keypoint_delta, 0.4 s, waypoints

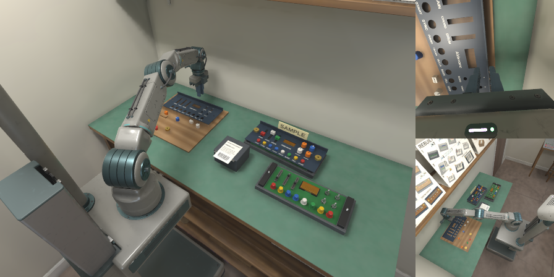R -86 729 1127, 0 100 -1, 59 1 81, 18. Base. Camera 820, -4 69 72, 100 6 0

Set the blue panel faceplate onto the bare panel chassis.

R488521517500500502500500502 B500500500
